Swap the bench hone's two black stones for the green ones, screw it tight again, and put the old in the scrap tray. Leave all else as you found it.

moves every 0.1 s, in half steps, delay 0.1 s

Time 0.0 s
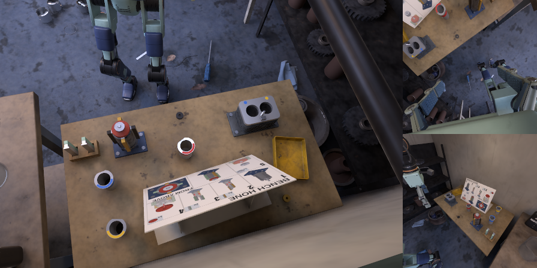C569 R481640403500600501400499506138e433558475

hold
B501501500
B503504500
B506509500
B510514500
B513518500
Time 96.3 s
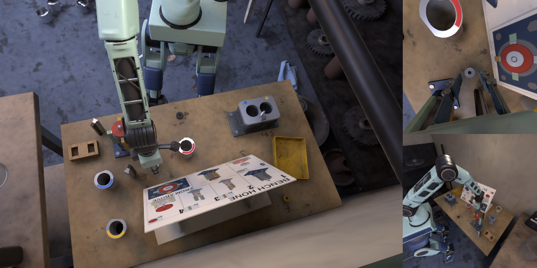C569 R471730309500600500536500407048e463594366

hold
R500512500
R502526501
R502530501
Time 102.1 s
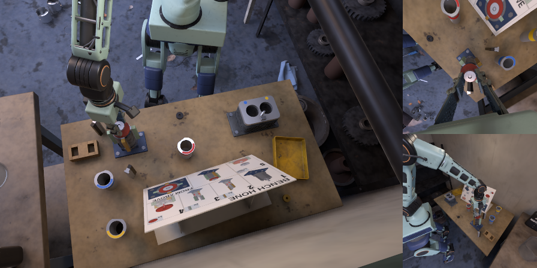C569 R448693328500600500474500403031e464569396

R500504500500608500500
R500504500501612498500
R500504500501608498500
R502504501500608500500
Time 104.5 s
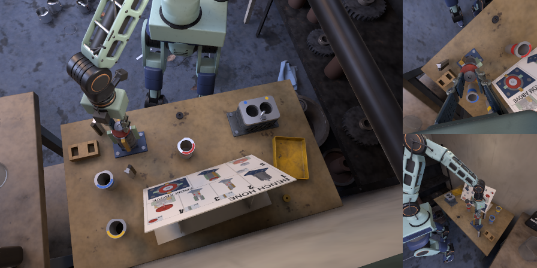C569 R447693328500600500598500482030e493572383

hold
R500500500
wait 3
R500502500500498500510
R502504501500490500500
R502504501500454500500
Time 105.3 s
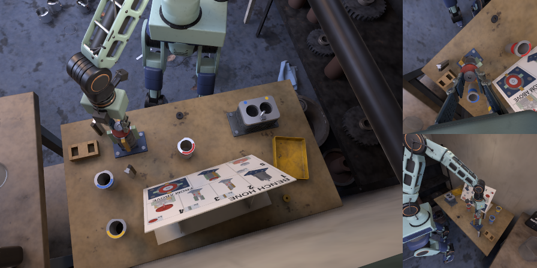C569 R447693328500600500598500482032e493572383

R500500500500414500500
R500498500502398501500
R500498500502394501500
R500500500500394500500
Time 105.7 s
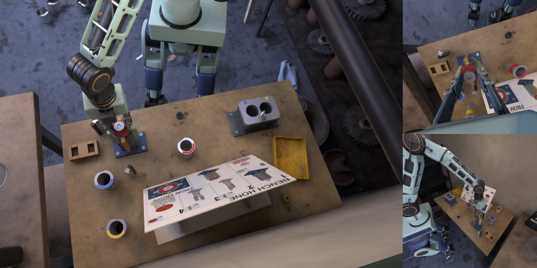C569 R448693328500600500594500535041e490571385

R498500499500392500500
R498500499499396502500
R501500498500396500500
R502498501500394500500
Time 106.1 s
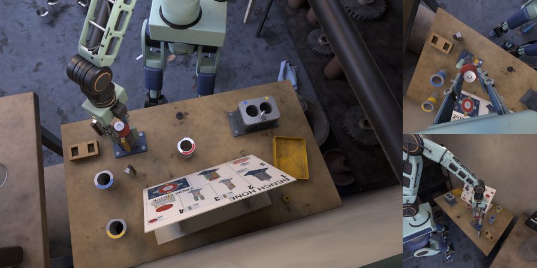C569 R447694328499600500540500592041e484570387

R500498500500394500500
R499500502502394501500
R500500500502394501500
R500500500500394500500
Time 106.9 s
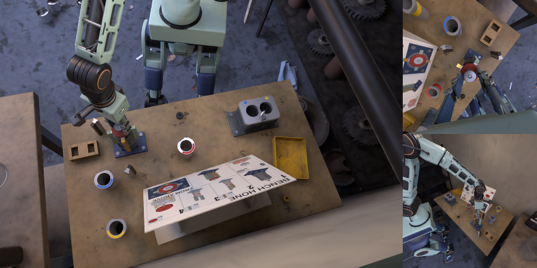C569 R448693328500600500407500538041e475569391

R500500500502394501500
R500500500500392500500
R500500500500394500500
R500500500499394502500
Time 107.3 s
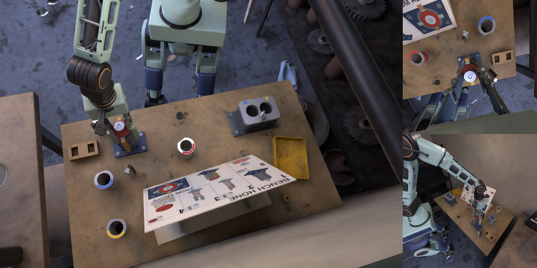C569 R448693328500600500408500461041e471569393

R500500500501394503500
R499498502502394501500
R500500500502392501500
R498500499500394500500
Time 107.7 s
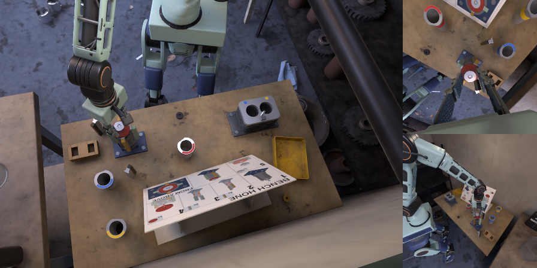C569 R448693328500600500464500407041e466569395

R500500500500394500500
R500500500499394502500
R500500500499402502485
R500500500500440500500
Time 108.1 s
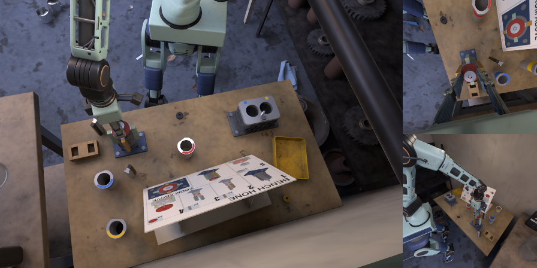C569 R448693328500600500541500409041e461570397

R500500500500490500500
R500500500500544500500
R500500500500586500500
R500500500501604498500
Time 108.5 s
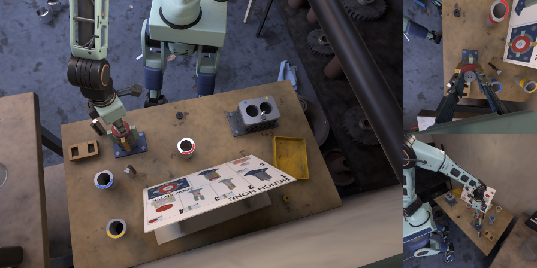C569 R448693328500600500553500415031e460570397

R500500500499606497500
R500500500498606499500
R500500500500608500500
R500500500500606500500
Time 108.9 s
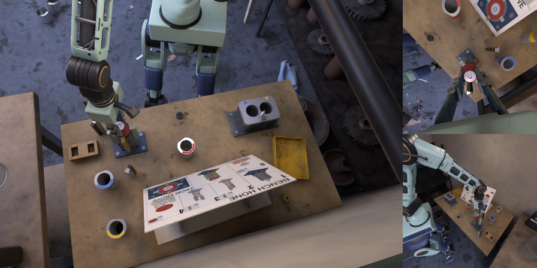C569 R448693328500600500477500403031e466569395

R500502500498606499500
R500502500498606499500
R500502500498606499500
R500502500501606498500
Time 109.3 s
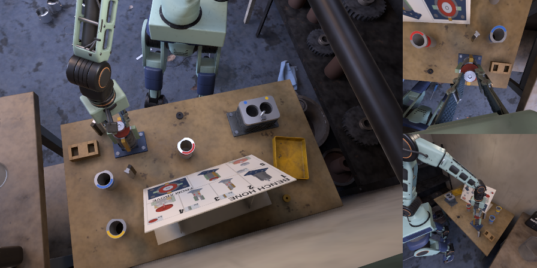C569 R448693328500600500414500449031e470569393

R500502500501604498500
R500502500499606497500
R500502500498606499500
R500502500500608500500
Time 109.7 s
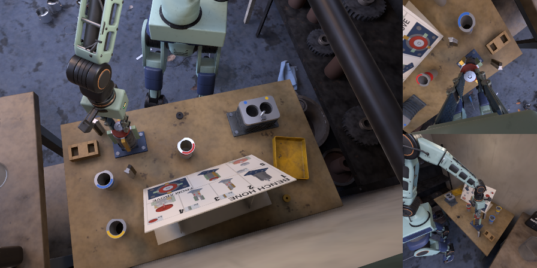C569 R447693328500600500403500525031e475569391

R500502500501608498500
R500502500499608497500
R502502501498606499500
R502502501498604499500
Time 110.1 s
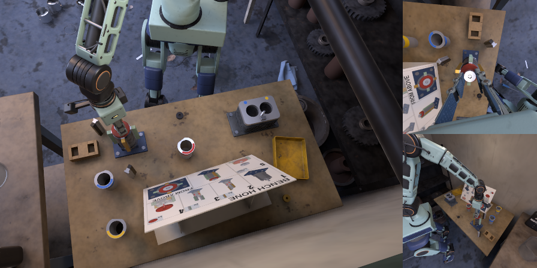C569 R447693328500600500451500587031e479569389

R502502501498604499500
R502502501501606498500e514502493
R502502501501608498500
R502502501498606499500
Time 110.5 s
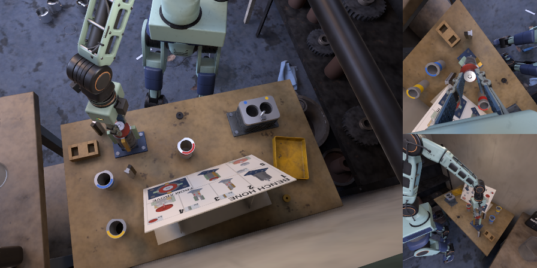C569 R447693328500600500528500596031e484570388

R502502501498606499500
R502502501500606500500
R502502501501608498500
R502502501501606498500
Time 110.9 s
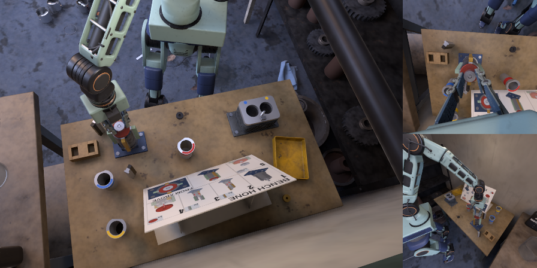C569 R447693328500600500588501547031e489570385

R502502501500598500500
R502502501500562500500
R502502501501522498500
hold
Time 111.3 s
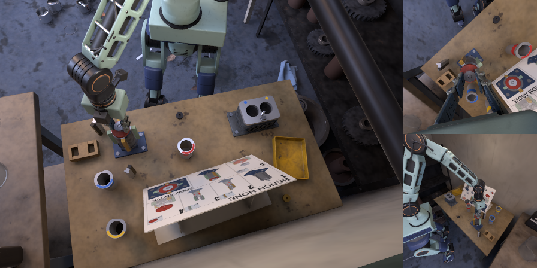C569 R447693328499600500599500483031e493572383

R502502501500500500500
hold
hold
R502502501500496500510
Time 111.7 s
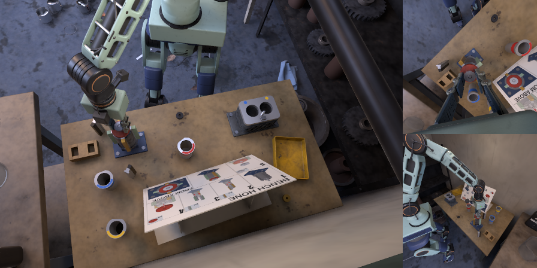C569 R447693328499600500598500481031e494572383

R502502501500488500500
R500500500500452500500
R500500500500414500500
R497498501500396500500
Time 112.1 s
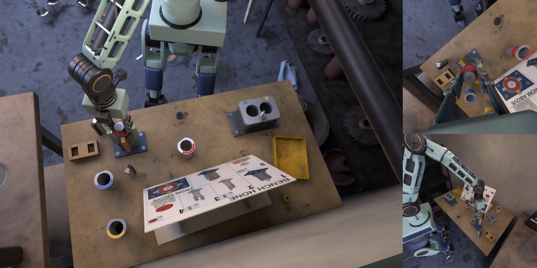C569 R448694328500600500600500497041e492572384

R498500499502392501500
R498500499502394501500
R501500498500394500500
R500498500500394500500
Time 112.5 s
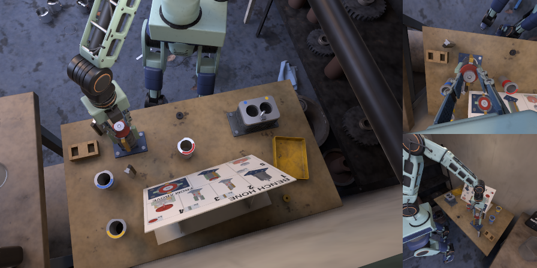C569 R448694328500600501573500568041e487570386

R500498500500396500500
R500500500500394500500
R500500500499394502500
R500500500499396502500
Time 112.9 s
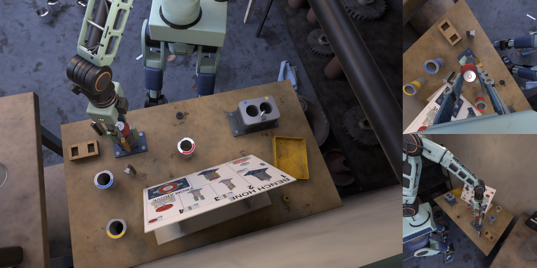C569 R448694328500600500501500600041e482569388

R500500500500394500500
R500500500502392501500
R498500499502396501500
R500500500502396501500
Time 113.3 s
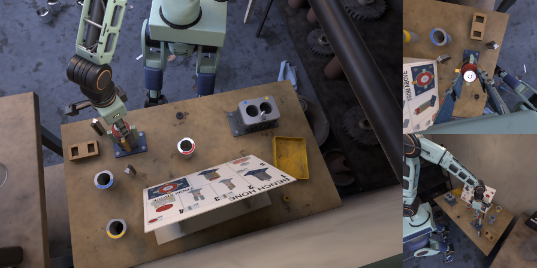C569 R448694328500600500429500571041e477569390

R499500502500396500500
R500500500500392500500
R500500500499394502500
R500500500499394502500
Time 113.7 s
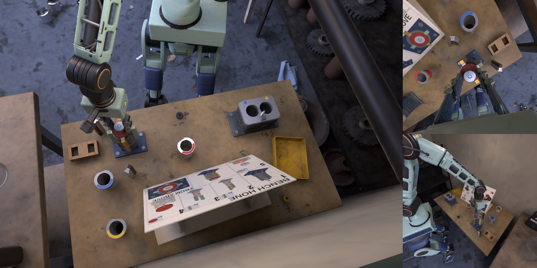C569 R448694328500600500400500499041e473569392

R500500500502394501500
R500500500502394501500
R500500500500394500500
R499500502500396500500
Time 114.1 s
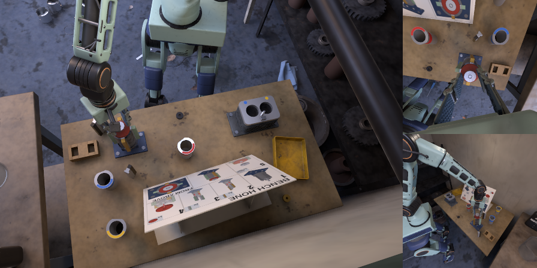C569 R448694328500600500431500428041e468569394

R500500500501396503500
R501500498501394503500
R500500500500394500500
R497500501500396500500
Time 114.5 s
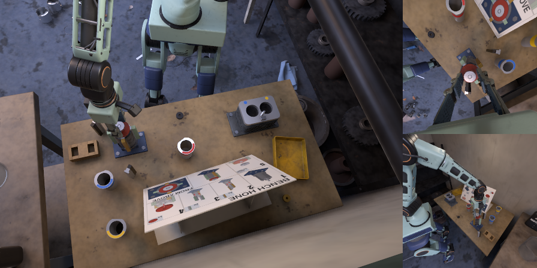C569 R448694328499600500504500400041e464570396

R500500500500402500485
R500500500500442500500
R500500500500490500500
R500500500500544500500
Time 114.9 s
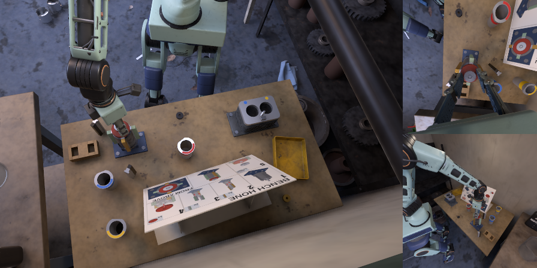C569 R447694328500600500563500423035e459571397

R500500500500586500500
R500500500500604500500
R500500500498608499500
R500500500498608499500
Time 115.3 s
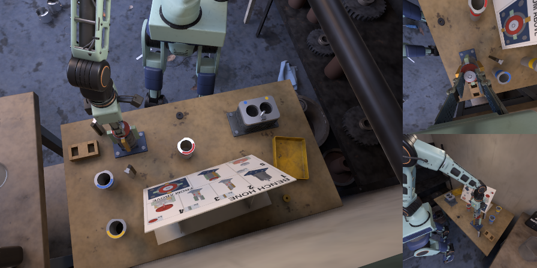C569 R448694328500600500517500401030e463570396

R500500500498606499500
R500500500499608497500
R500500500499608497500
R500500500500604500500
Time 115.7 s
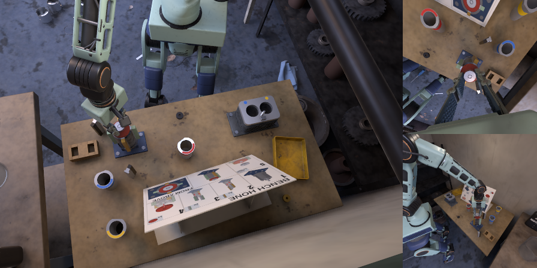C569 R447694328500600500440500420030e468569394

R500500500500604500500
R500500500500606500500
R500500500501606498500
R500500500499606497500
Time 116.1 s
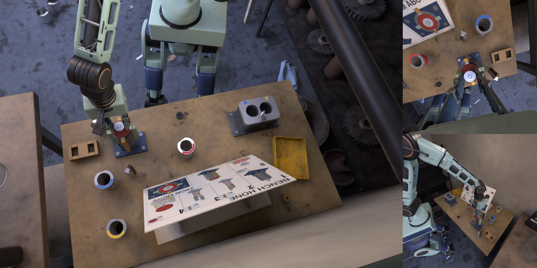C569 R448694328499600500401499486030e473569392

R500500500498606499500
R500502500498606499500
R500502500499606497500
R500502500499606497500
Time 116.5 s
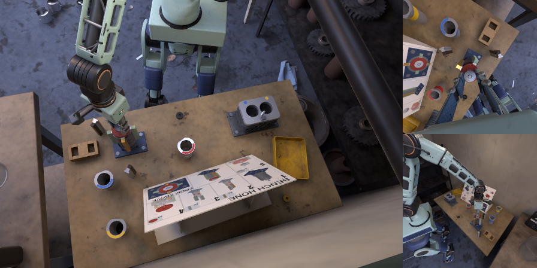C569 R448694328499600500421500561030e477569390

R500502500498606499500
R500502500500608500500
R500502500498606499500
R502502501498606499500e515502496
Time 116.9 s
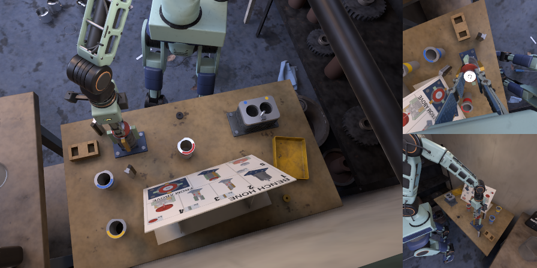C569 R447694328500600500489500599030e482569388

R502502501498608499500
R502502501499606497500
R502502501499606497500
R502502501500608500500
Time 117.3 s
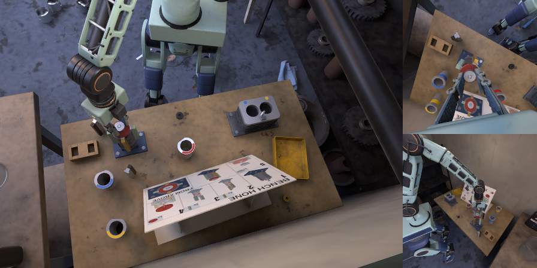C569 R447694328500600500563500578030e486570387

R502502501500606500500
R502502501501606498500
R502502501501598498500
R502502501501562498500
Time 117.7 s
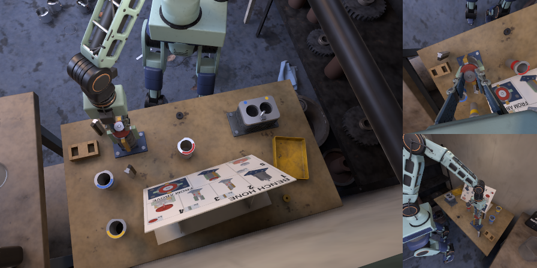C569 R447694328500600499600500509030e491571384

hold
hold
hold
R502502501500498500511
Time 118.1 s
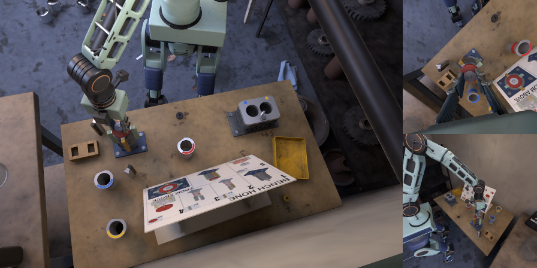C569 R447694328500600500598500481030e494572383

R502502501500488500500
R500500500500452500500
R497500501500414500500
R498498499500396500500
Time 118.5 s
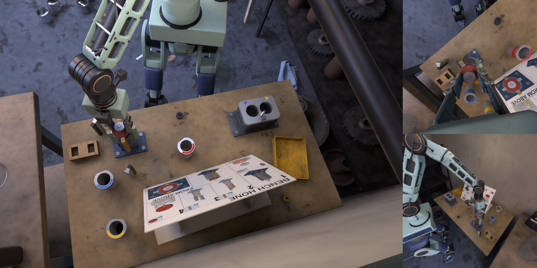C569 R448694328499600500600501497041e493572383

R500498500502392501500
R500500500502392501500
R500500500500394500500
R498500499500396500500
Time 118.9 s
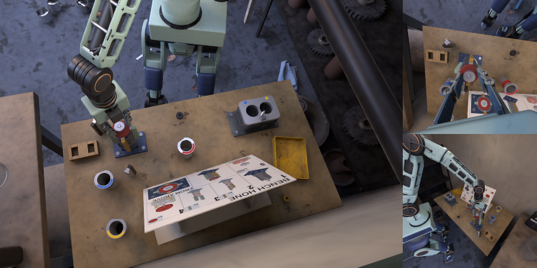C569 R448694328500600500572500569041e487570386

R500500500500394500500
R500500500500396500500
R500498500500394500500
R500498500499396502500
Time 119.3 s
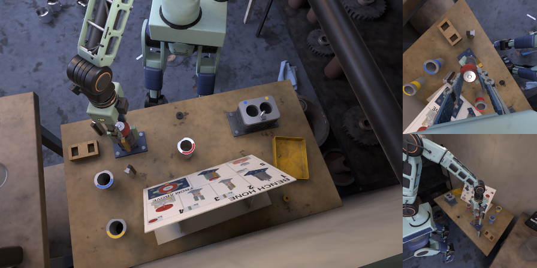C569 R448694328500600500501500600041e482569388

R500500500499394502500
R500500500502394501500
R500500500502394501500
R500500500500394500500
